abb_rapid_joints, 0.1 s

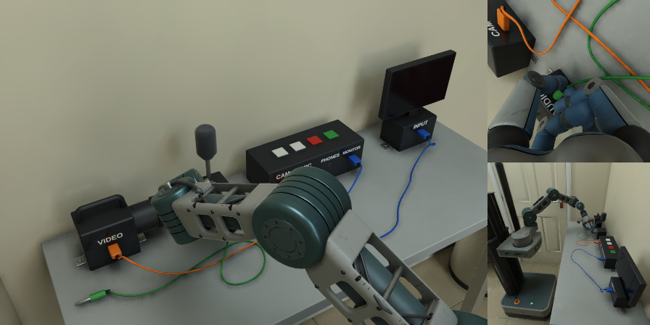R joints -83 53 49 75 46 32 -90, 626 240 51, 47 -43 -77, 17 90 -39, 0, tips 0 -16 158, -15 0 129, 0 3 151, 22 0 97. Torso joints 512. Base. Camera -98 526 785, 72 -34 -60, -44 -90 -2
MoveAbsJ [-83.3,53.1,48.7,75.1,45.7,32.5,-89.5], vmax, fine, tool0;
g_MoveTo 0.0;
Set_thumb [0.0,-16.2,157.9];
Set_index [-15.3,0.0,129.2];
Set_middle [0.0,2.6,151.4];
Set_ring [22.5,0.0,96.5];
Set_torso [512.1];
Set_base [0.0,0.0,0.0];

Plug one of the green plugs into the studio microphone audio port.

MoveAbsJ [-83.1,52.9,48.9,74.8,45.7,32.3,-89.6], vmax, fine, tool0;
Set_thumb [0.0,-12.1,154.4];
Set_index [-18.2,0.0,127.1];
Set_middle [0.0,-1.6,148.7];
Set_ring [23.4,0.0,98.3];
Set_base [-0.1,0.0,0.0];
